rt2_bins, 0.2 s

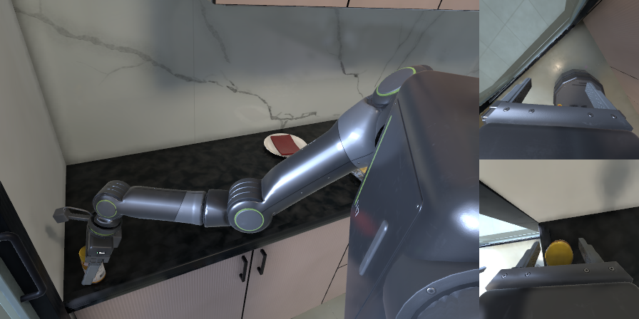R 671 3 877, 32 28 -91, 66 -76 0, 77. L 425 235 754, 0 0 -100, 0 -100 0, 110. Camera 227 294 1512, 24 -78 -57, -94 -34 8

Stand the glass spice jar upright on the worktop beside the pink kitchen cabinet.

0 129 129 122 128 128 128 128 128 128 128 128 128 128 0
